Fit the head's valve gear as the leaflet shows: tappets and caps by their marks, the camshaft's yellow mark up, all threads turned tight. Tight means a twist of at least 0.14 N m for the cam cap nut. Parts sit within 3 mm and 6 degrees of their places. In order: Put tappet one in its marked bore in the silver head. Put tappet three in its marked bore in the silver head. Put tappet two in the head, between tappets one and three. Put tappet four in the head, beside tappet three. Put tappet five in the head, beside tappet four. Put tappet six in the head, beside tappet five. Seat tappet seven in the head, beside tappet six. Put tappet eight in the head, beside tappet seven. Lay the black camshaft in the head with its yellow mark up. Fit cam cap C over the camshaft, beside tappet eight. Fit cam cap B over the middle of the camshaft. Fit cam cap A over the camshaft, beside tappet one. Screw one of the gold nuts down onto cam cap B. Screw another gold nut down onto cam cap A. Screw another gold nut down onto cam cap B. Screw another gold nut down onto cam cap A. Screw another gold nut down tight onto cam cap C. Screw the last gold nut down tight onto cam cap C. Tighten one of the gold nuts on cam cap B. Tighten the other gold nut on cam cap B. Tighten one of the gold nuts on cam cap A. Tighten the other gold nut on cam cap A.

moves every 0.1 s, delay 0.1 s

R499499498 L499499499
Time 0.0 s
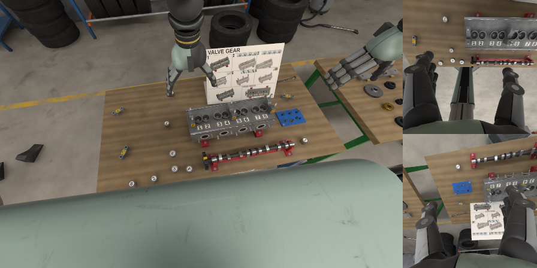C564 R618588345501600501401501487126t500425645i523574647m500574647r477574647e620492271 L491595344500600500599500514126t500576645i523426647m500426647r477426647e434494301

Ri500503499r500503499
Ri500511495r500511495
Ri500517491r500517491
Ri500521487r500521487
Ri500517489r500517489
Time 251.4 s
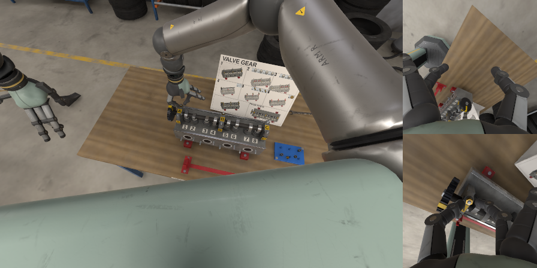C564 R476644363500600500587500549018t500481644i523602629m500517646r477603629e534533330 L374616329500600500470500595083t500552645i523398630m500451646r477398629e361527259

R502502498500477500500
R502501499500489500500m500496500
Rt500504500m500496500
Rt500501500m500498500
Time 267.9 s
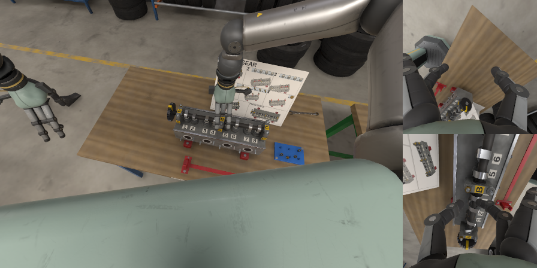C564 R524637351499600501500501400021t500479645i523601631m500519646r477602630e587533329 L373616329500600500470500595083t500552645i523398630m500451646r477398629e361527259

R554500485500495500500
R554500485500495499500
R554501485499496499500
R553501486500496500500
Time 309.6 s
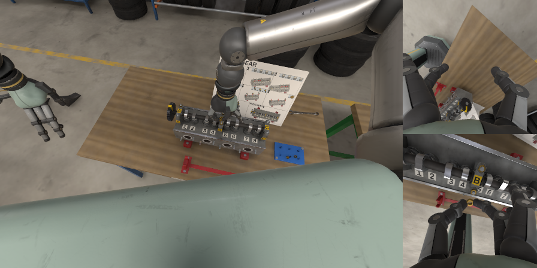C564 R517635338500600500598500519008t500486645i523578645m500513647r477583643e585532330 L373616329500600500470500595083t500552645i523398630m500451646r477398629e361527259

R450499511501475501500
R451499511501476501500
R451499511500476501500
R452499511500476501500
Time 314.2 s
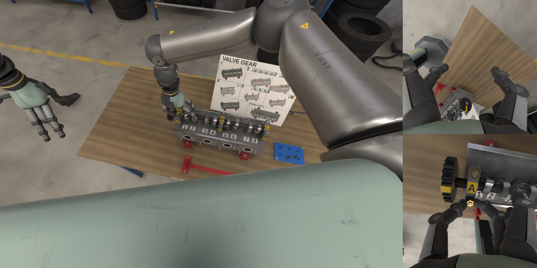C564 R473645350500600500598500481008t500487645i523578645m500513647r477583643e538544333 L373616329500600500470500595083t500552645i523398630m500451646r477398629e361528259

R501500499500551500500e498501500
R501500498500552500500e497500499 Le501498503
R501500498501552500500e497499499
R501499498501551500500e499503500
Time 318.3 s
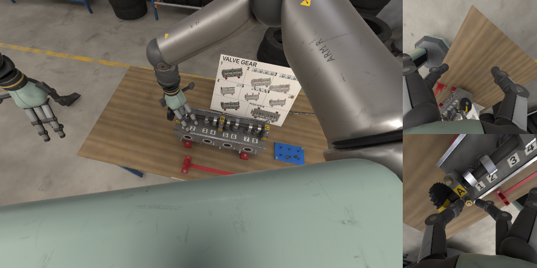C564 R473644350500600500573500432020t500480645i523602629m500518646r477603629e533529329 L374616329500600500470500595083t500552645i523398630m500451646r477398629e361528259

R501499499499445500500e497500499
R501499499499446500500e497500499
R501499499500448501500t500503499m500499500e498502500
R502501499500461501500t500506499m500496500
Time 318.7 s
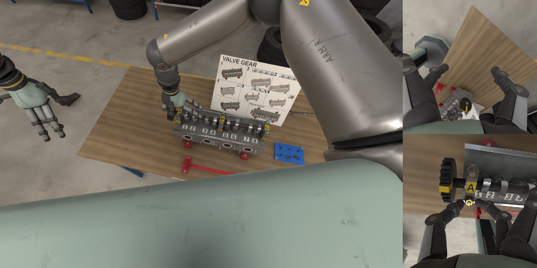C564 R473644350501600500600499507020t500480645i523602629m500518646r477603629e532528329 L374616329500600500470500595083t500552645i523398630m500451646r477398629e361527259

R502502499500475500500t500506500e497504500
R501501499500488500500t500505500m500496500
Rt500499500m500496500
Rm500499501
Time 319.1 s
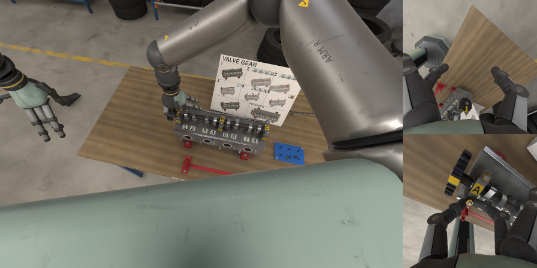C564 R473645350500600500592500538012t500484645i523602629m500514646r477603629e532529329 L374616329500600500470500595083t500552645i523398630m500451646r477398629e361527259

R502499499500502500500t500504498i500499501m500496498r500499501
R501499499500508500500t500509497i500495504m500491496r500495504e501508502
R501499499500517500500t500512496i500494505m500487494r500494505
R501499499501533500500i500494505r500494505
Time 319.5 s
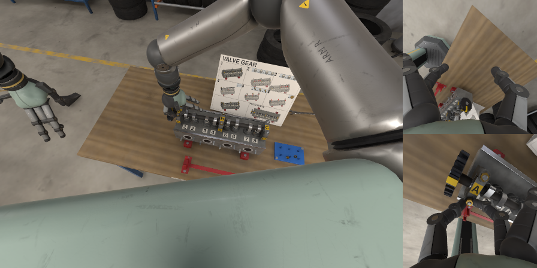C564 R473645350500600500595500530010t500485645i523600631m500513646r477600631e533530330 L374616329500600500470500595083t500552645i523398630m500451646r477398629e361527259

R501499500501547500500i500494505m500487495r500494505
R501499500500553500500t500510496i500494505m500486494r500494505
R501499499500553500500i500493505r500493505
R502499499501554500500t500510496i500493504m500486494r500493505e505515503
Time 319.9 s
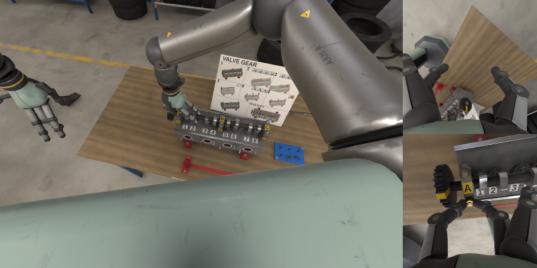C564 R473645350500600500593500462008t500486645i523594637m500512646r477594637e536536332 L374616329500600500470500595083t500552645i523398630m500451646r477398629e361527259

R502499499501554500500i500496503r500496503e501509501
R501499498501554500500i500495503r500496502
R501498499500554500500i500495503r500499501
R501498499500554500500i500498501e502512502
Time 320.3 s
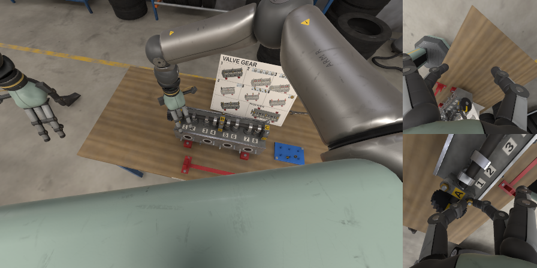C564 R473645350500600500536500407008t500486645i523587641m500512646r477587641e538541333 L374616329500600500470500595083t500552645i523398630m500451646r477398629e361527259

R502499499500554500500i500498501r500498501e499503500
R501499499501554500500i500498501r500499500e498499500
R501498498501554500500e497499499
R501498499500555500500r500498501e497500499
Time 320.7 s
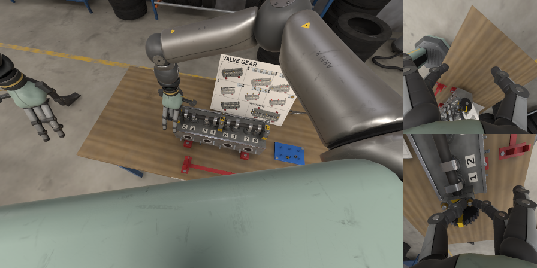C564 R473644350500600500457500409008t500486645i523584643m500512646r477586642e539543333 L374615329500600500470500595083t500552645i523398630m500451646r477398629e361527259

R501499499500554500500i500498501r500495502e496500499
R502498498501553500500e497500498
R502499499501555500500e499502500
R501499499500555500500i500499500r500496502e499501501
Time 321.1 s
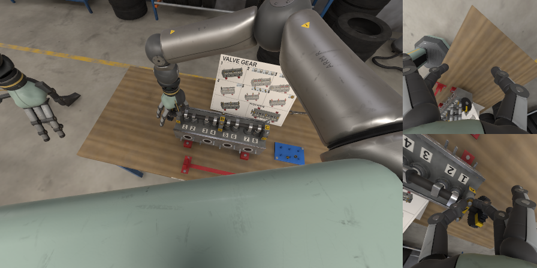C564 R473644350500600500405500468008t500486645i523582644m500512646r477581643e539543333 L374615329500600500470500595083t500552645i523398630m500451646r477398629e361527259

R501499499500552500500t500508497m500489496r500497501e496500499
R501499498500538500500t500503499m500496499r500499500
R501498498500525500500t500499500i500501500m500501500r500502499
R501499499500512500500
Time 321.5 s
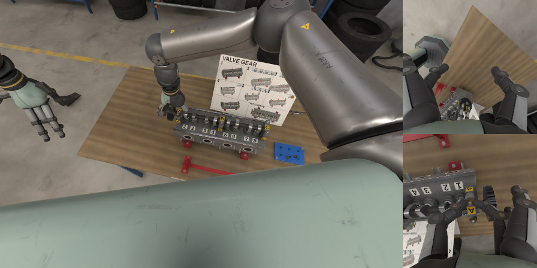C564 R473644350500600500406500534009t500486645i523581644m500513646r477579644e539544333 L374616329500600500470500595083t500552645i523398630m500451646r477398629e361527259

Rt500499500
Rt500499500m500500499
Rt500497500m500502500
Rm500503500
Rm500502500
Ri500504498r500504498
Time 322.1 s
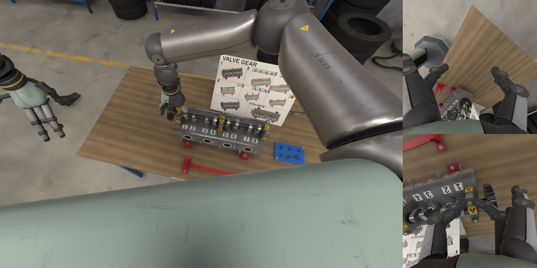C564 R473644350500600500408500540015t500482645i523582644m500515646r477581643e539545333 L374616329500600500470500595083t500552645i523398630m500451646r477398629e361527259

R502498499500493500500
R502497499500483501500i500503498m500501500
R502497498500466501500i500507495r500508495e498487499
R502498498500452500500t500499500i500508494m500501501r500512493
